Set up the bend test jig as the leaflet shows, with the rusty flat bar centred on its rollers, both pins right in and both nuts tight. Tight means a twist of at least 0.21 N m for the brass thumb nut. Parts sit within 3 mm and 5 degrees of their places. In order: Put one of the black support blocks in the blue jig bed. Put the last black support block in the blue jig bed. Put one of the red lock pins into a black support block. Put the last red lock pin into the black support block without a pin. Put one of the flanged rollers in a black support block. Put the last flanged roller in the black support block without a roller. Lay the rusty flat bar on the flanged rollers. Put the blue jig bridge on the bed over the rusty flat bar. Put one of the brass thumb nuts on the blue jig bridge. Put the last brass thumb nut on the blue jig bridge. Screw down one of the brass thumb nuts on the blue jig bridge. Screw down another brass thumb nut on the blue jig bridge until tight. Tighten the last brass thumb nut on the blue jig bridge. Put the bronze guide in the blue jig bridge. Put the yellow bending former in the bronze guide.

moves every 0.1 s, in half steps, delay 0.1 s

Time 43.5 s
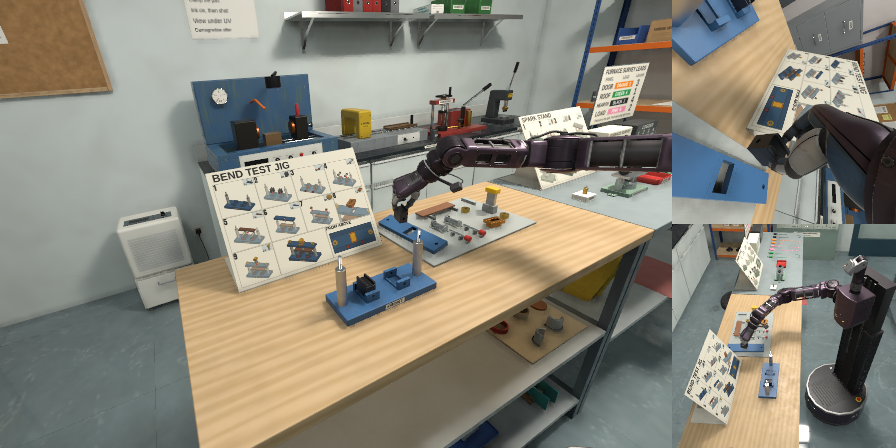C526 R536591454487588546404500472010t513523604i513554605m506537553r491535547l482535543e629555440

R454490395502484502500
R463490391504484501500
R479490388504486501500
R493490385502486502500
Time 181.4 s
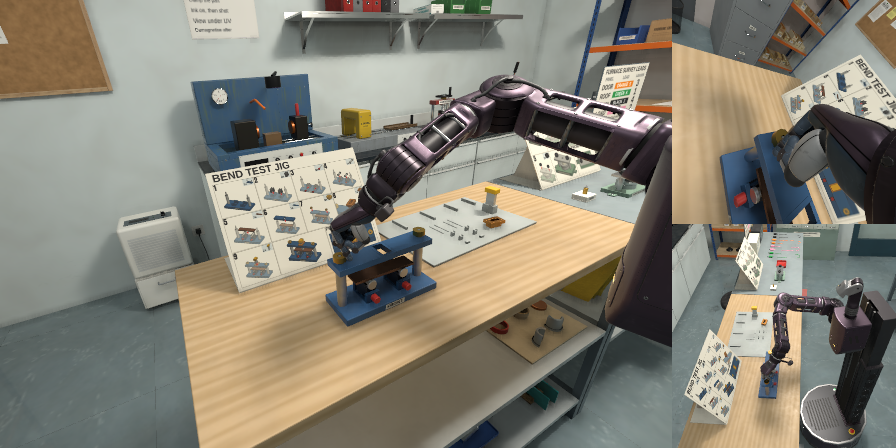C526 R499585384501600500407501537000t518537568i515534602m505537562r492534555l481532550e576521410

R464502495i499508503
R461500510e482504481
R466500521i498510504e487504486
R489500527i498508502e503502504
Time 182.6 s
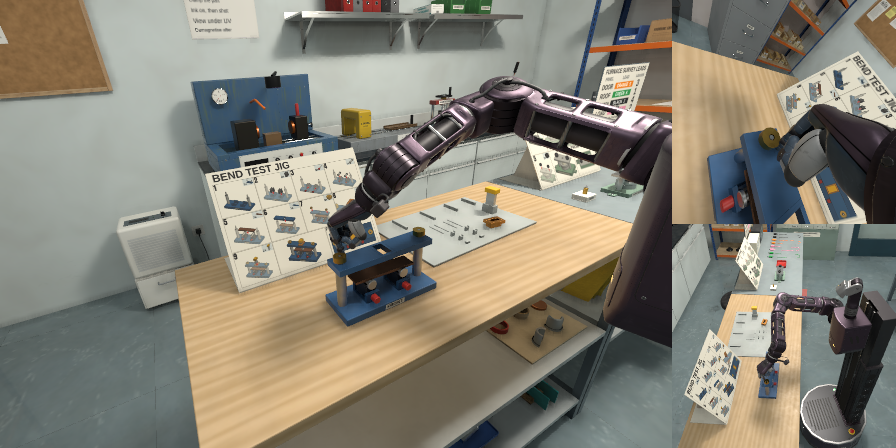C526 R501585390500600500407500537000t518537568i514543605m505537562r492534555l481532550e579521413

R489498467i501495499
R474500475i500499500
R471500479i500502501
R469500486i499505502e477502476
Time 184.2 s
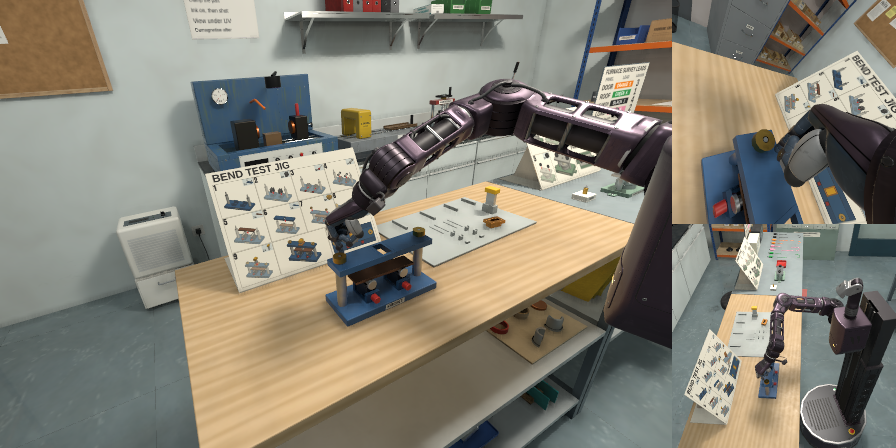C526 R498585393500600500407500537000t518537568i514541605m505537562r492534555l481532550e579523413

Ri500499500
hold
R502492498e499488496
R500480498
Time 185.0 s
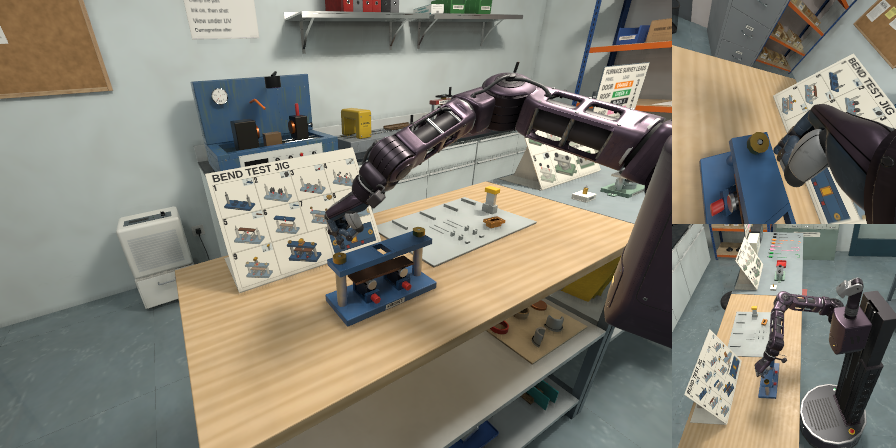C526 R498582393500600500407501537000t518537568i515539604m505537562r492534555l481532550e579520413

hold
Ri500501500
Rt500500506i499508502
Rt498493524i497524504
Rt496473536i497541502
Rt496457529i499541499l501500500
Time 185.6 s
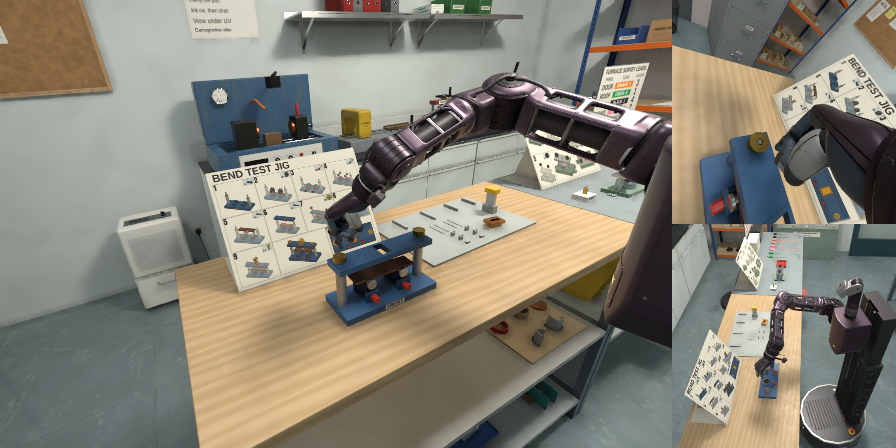C526 R498582393500600500407501537004t516531590i512560608m505537562r492534555l481532550e579520413

Rt497461514i500530496
Rt499475501
Rt499489498
hold
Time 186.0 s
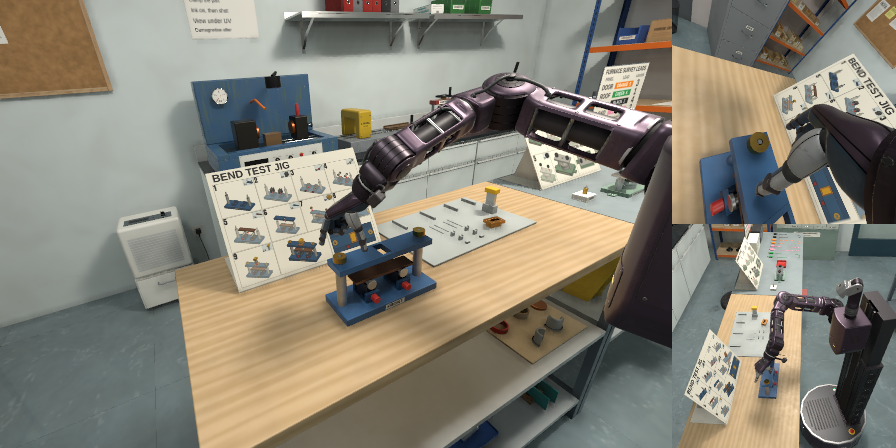C526 R498582393500600500407501537058t513492604i512589604m505537562r492534555l482532550e579520413

hold
Rt500499500
hold
R499498496500494500500t500517502i500483502
R499492496502480500500t500514502
R499490496502468500500t500514501i500485501
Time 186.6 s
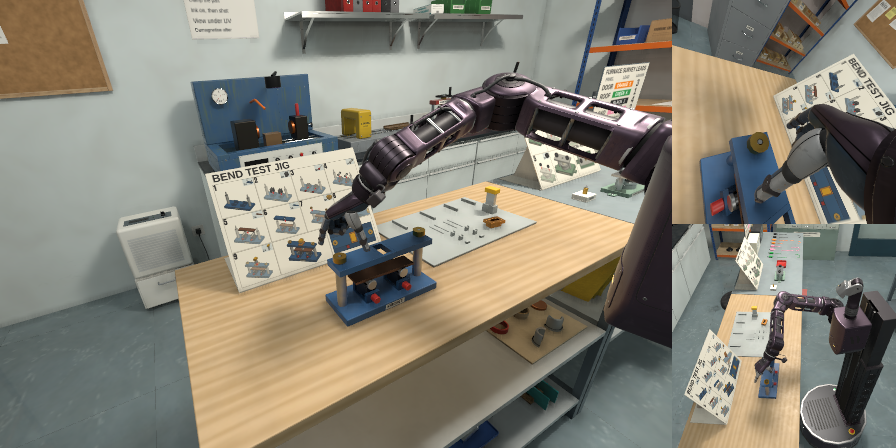C526 R498581393501600500406501534049t512497605i512580605m505537562r492534555l482532550e580520413

R501490496500462500500t500508499i500490500
R501492494500458500500t500508499i500491500
R498494492500458502500t500509500i500496500
R498496490500460500500t500504500i500497500
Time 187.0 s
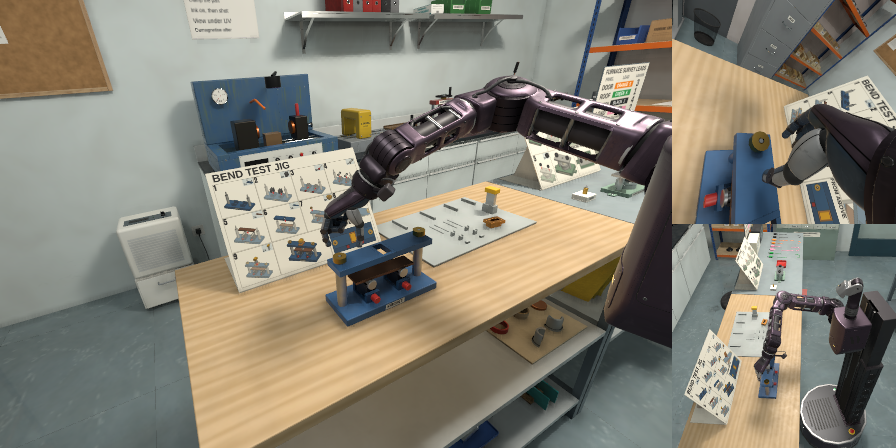C526 R498580392501600501400501509029t512509604i512566606m505537562r492534555l482532550e582522416

R498496488500460500500t500503500
R498496490500458500500t500500499i500496500
R498498490500458500500t500505499i501492499m500500498r500500499l500501498
R498498490500460500500t500502500i500497500m500501500r500499500l500501500
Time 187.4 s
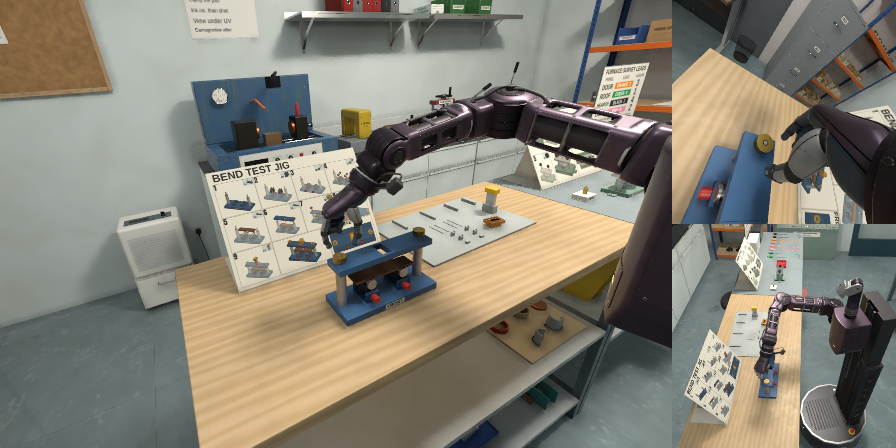C526 R497579391500600501402500481024t513513604i512564606m505536562r492534555l482532550e582527418

R498498490500460500500i500502500m500500501
R498500490500458500500t500499500m500500501r500500501e489526496
R498500490500458500500t500499500e486522493
R498500488500458500500
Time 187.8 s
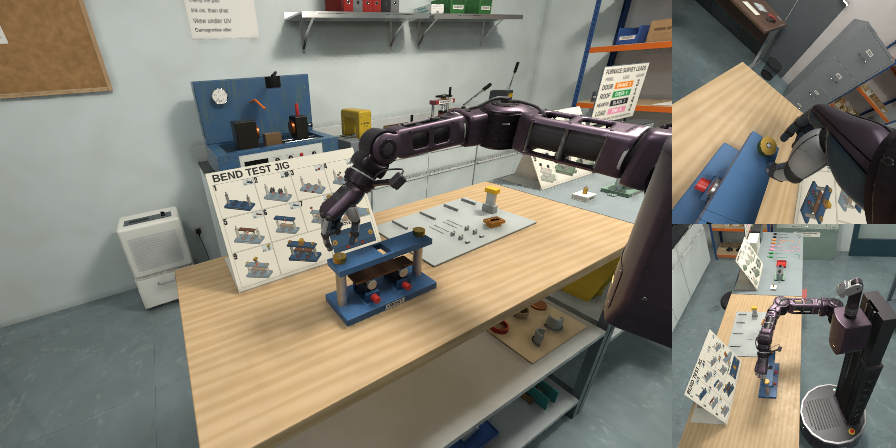C526 R497579389500600500411501454022t513515604i513564605m505537562r492533555l482533550e580533417

R498502488500460500500
R498504490500460500500
R498504490500458500500
R498504490500458500500
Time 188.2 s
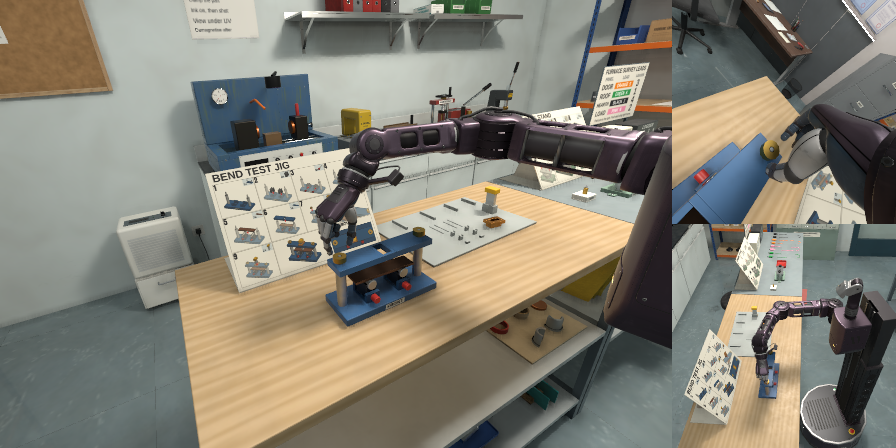C526 R496580388500600500427500432023t513515604i513564605m505537562r492534556l482533550e576538414

R498504490500458500500
R499506494500460500500
R499508494502460500500
R499514496502468500500
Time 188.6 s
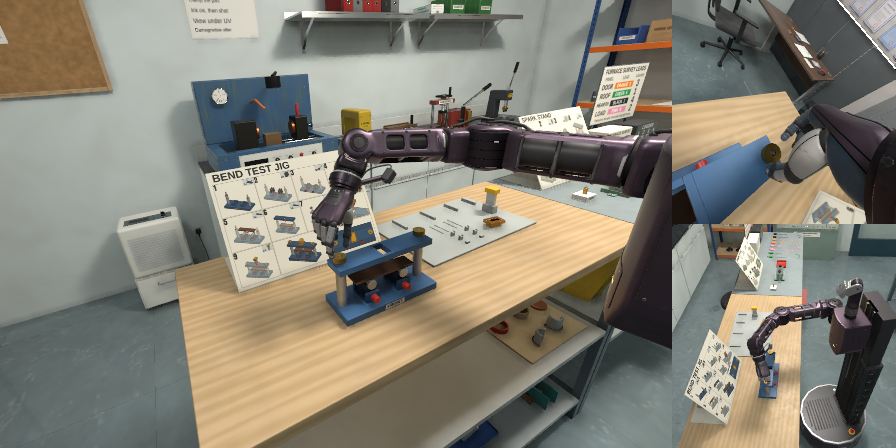C526 R496581387500600500449500414023t513515604i513564605m505537562r492534556l482533550e570541408

R499526496500480500500e484500483
R502528498
hold
R502506498
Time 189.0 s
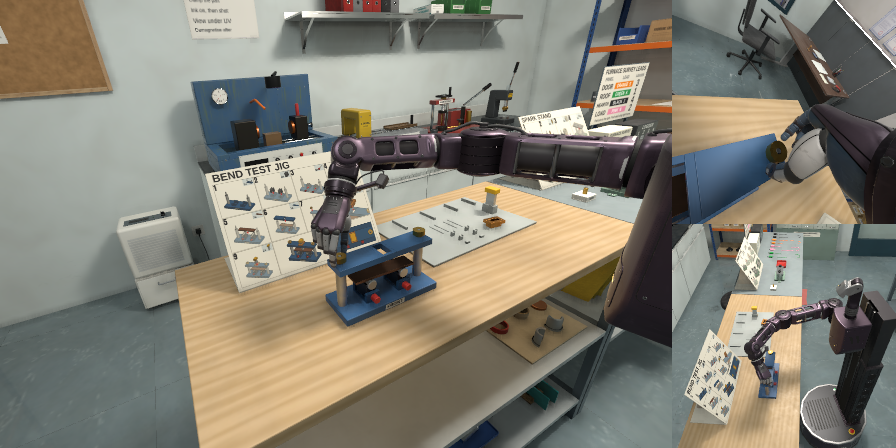C526 R496585386500600500460500408023t513515604i513564605m505537562r492534556l482533550e568542406

hold
hold
R500498498502516502500
R500498498502530502500
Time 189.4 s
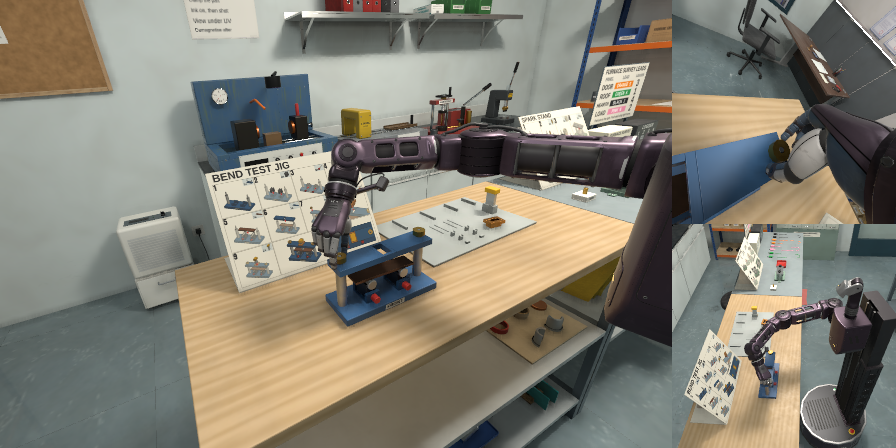C526 R496586386500600500457500410023t513515604i513564605m505537562r492534556l482533550e569542407

R502498500500538502500
R502498498498538500500
R502500498500524500500
R501500496500510500500
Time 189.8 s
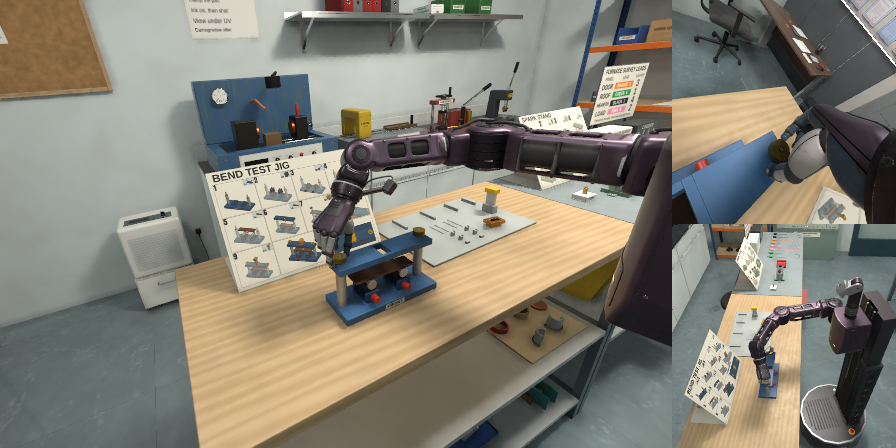C526 R496585386500600501438500422023t513515604i513564605m505537562r492534556l482533550e574540412

hold
R500498498
hold
hold
hold
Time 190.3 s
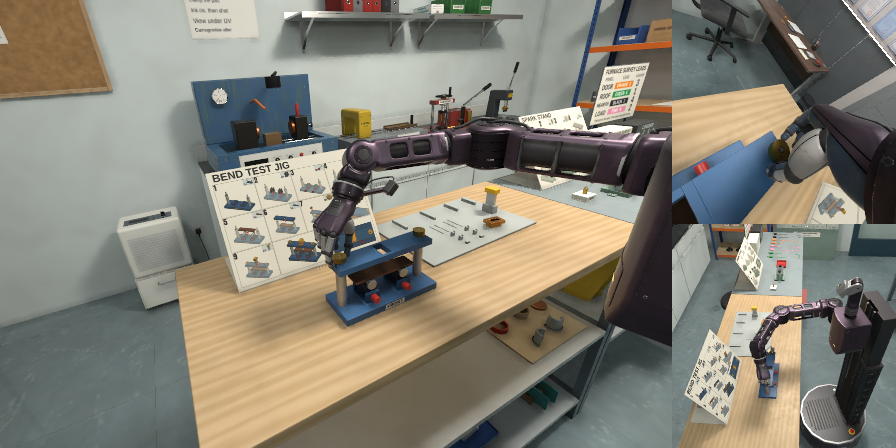C526 R496585386500600500437500422023t513515604i513564605m505537562r492534556l482533550e574540413

Rt500505500i500495500
hold
Ri500494500
Rt500504500i500494500
Ri500494500
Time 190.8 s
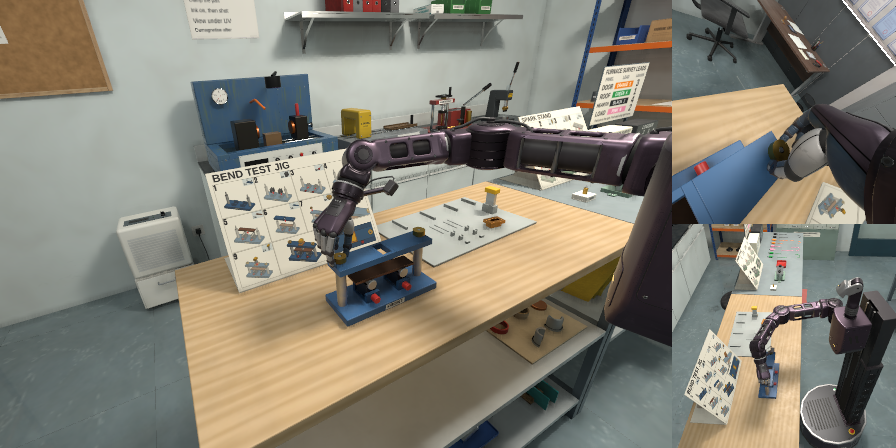C526 R496585386500600500437500422016t513519604i513558606m505537562r492534556l482533550e574540413

Rt500499500i500494500
Rt501506499i501492498
Rt502521494i504479492m500500498r500500498l501500498
R502500500t504534486i506469484m500500497
Rt504537483i506467481r500500497
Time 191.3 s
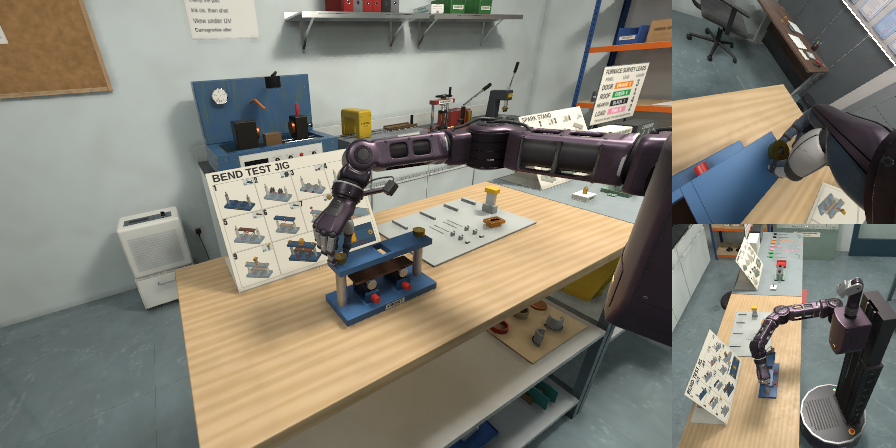C526 R496585386500600500437500422013t513520604i514554605m505537561r492534555l482533549e574540413

Rt504537483i505466481m500500497l500500498
Rr500500498
Rm500500497r500500498l500500498
Rr500500498l500500498
hold
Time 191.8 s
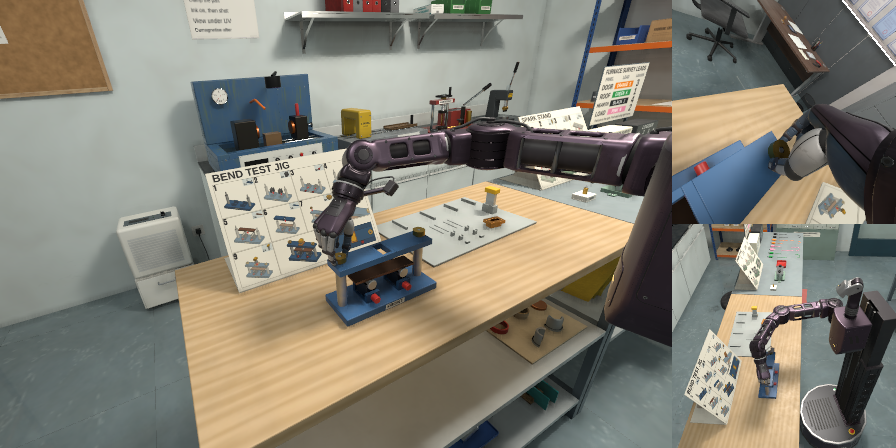C526 R496585386500600500437500422011t512522604i513554605m505537557r492534551l482534546e574540413

R502500498500512500500m500500498r500500498l500501498
R502500498500524500500e513484512
R502498498500530500500
R502498498500532500500t507536483m500501498r500501498l500501498
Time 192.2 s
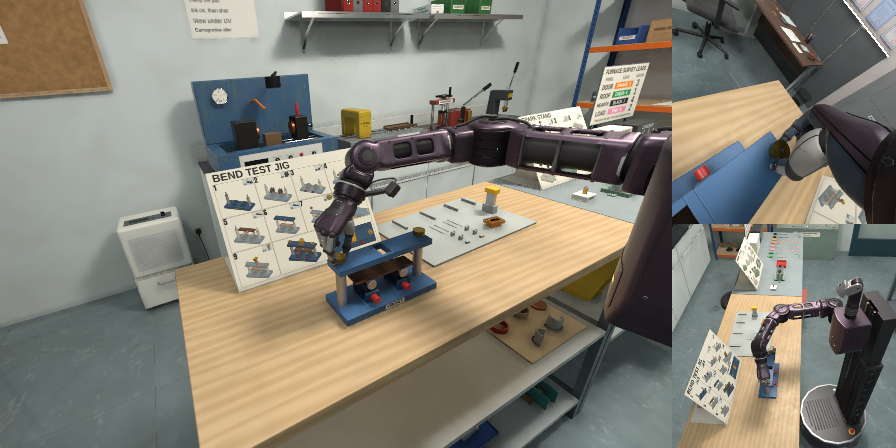C526 R496585386500600500428500431011t510522604i514554605m505537555r492534549l482534544e576538414

R502498498500532500500
R502498498500530500500
R502498498500520500500
Rt510536483i506466481r500501499
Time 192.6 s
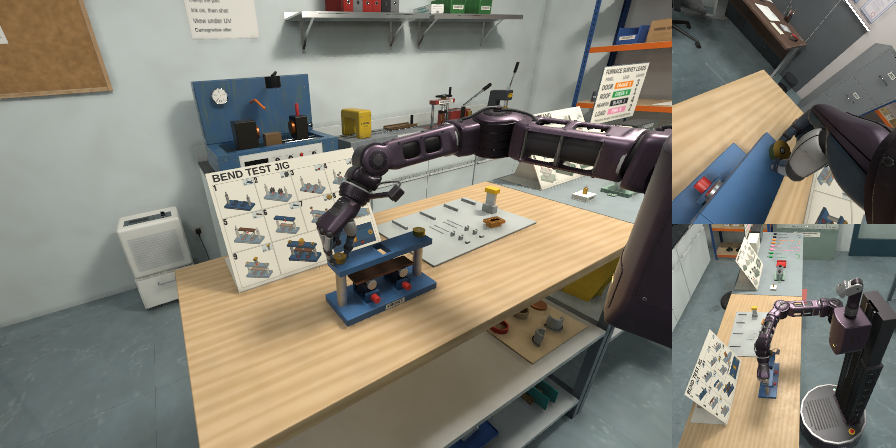C526 R496585386500600500416500446011t509522604i514554605m505538553r492534548l482535543e578534416

hold
hold
R502500498500508500500
R502500498500518500500t511536482r499501500
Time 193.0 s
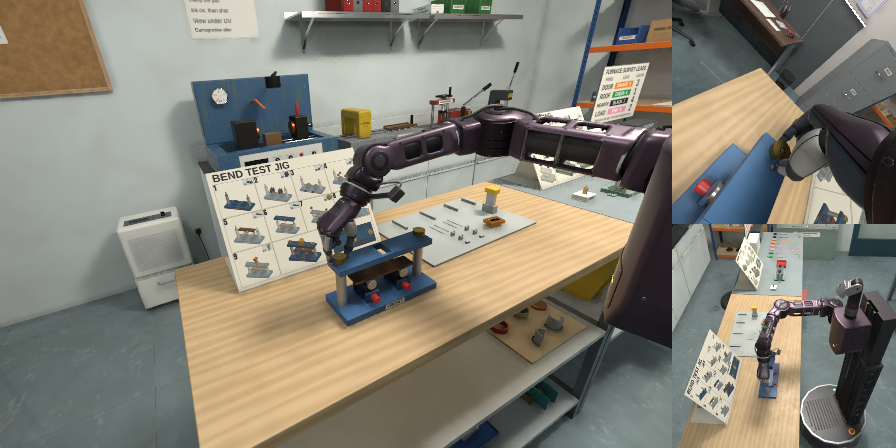C526 R496586386500600500415500448012t509522604i514554605m505538553r492535547l482535543e579534416

R502498498500522500500e502472498
R502498498500522500500
R501498496500514500500
hold
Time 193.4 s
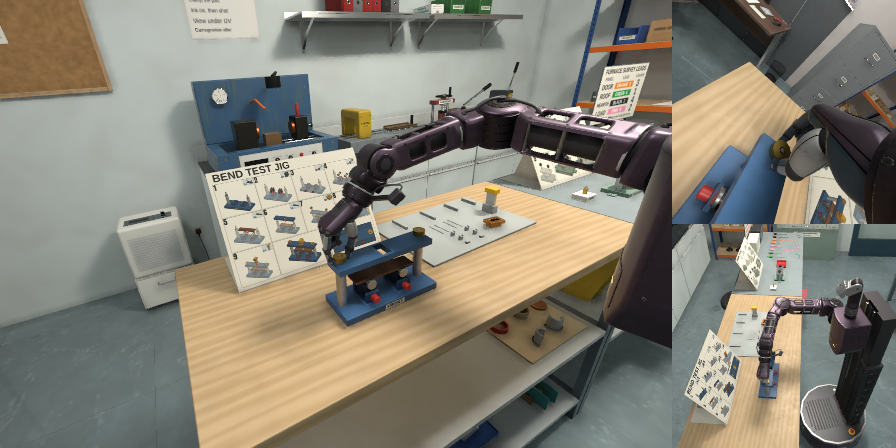C526 R496585386500600500409500459011t510522604i514554605m505538553r491536547l482535543e579529416

hold
hold
R501500496502510500500t512536482
R501500496502520500500
R501498496500524500500
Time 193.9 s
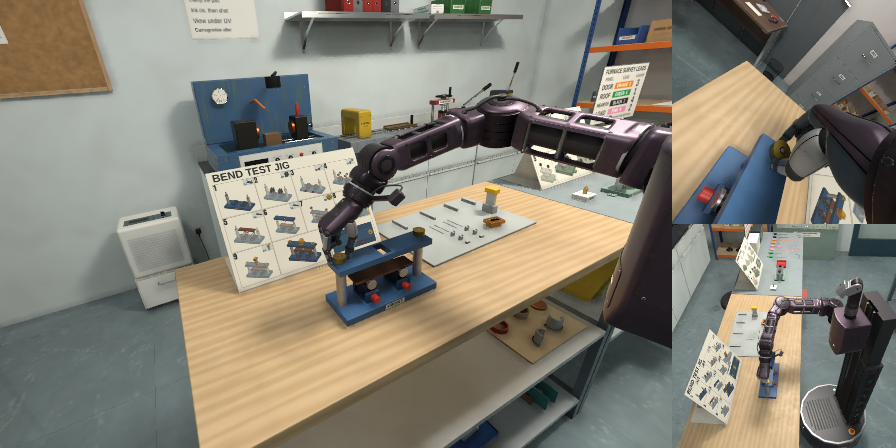C526 R496586386500600500407500463012t510522604i514554605m505538553r491536547l482535543e579527415

R501498496500524500500
R501498496500524500500
R501498496500522500500
R501498496500516500500
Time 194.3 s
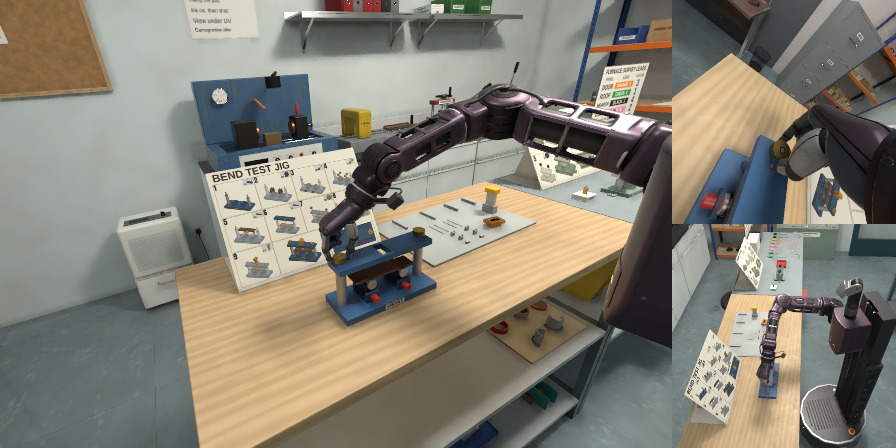C526 R496586386500600500402500478012t510522604i514554605m505538553r491536547l482535543e579523414

hold
Rt513536482
hold
hold
R501500496500510500500
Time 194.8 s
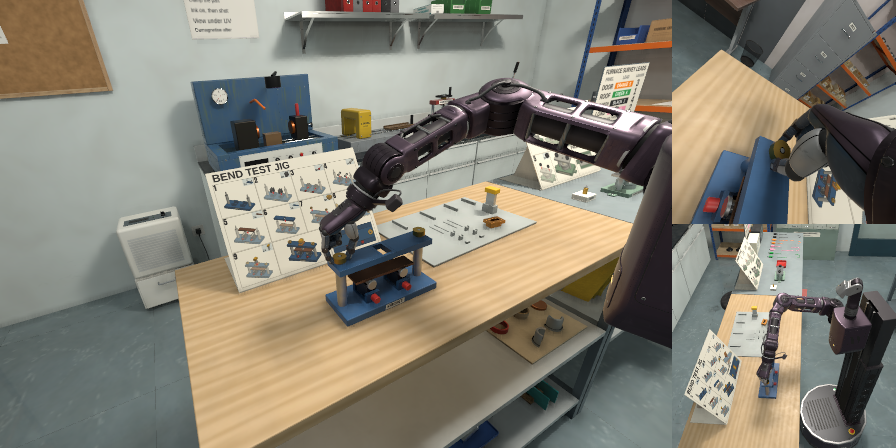C526 R496585386500600500402500482012t510522604i514554605m505538553r491536547l482535543e579522413

R501500496500518500500t514537482i507467482
R501498496500524500500
R501498496500524500500
R500498498500516500500
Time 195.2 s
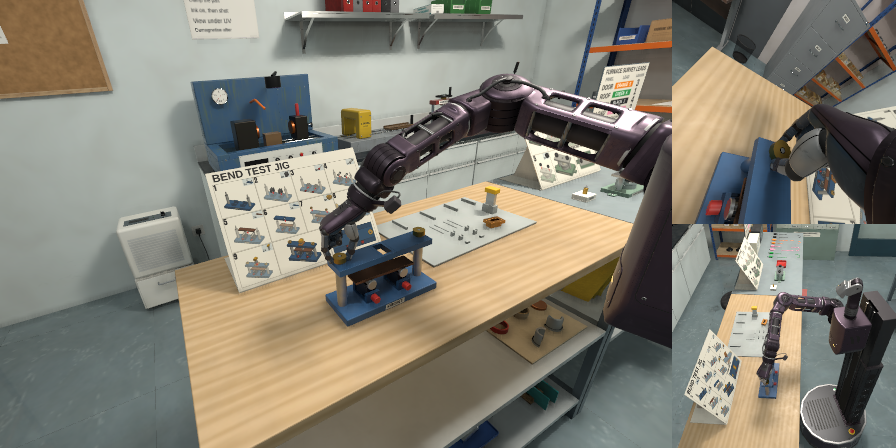C526 R496586386500600500400500493012t510522604i513554605m505538553r491536547l482535543e578519412

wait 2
Rt512529489i505474489
Rt504510498i501491498
Rt500499500i500501500
Rt500497500i500503500
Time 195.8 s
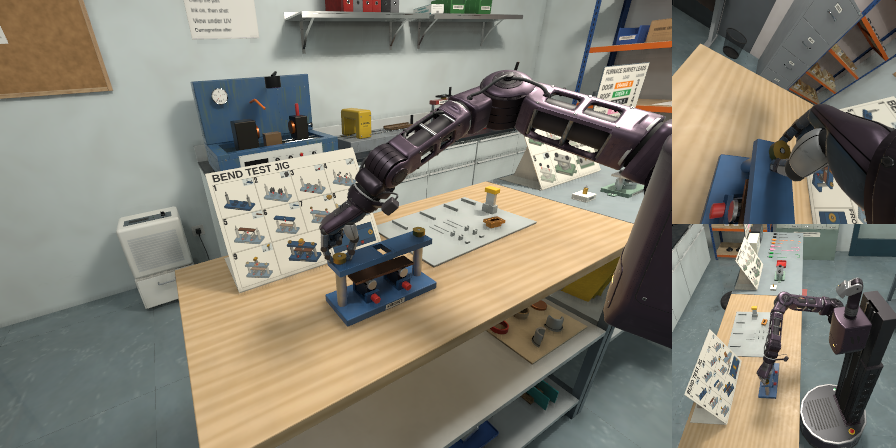C526 R496585386500600500400500497014t509520604i513555606m505538553r491536547l482535543e578519411

R502500498t501495500i500505500
Rt503492500i500509500m500499504r500498502l501498502
Rt503494500m500499506r500498505l500499502
Rt503498500i500504500m500499506r500500504l500498505
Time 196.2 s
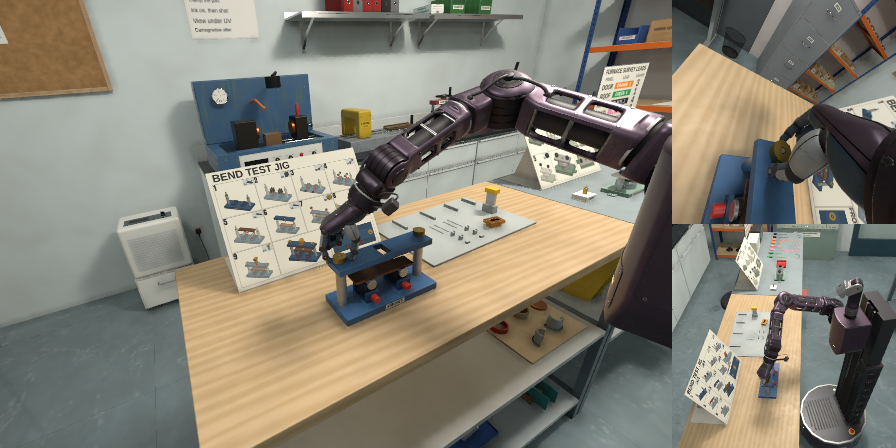C526 R496586386500600500400500498024t511513604i513564606m505537556r491534549l482534544e578519411

Rm500500505r500500503l500499503
Rm500500504
Rt500501500r500500502l501500501
Rr500500502l501500501
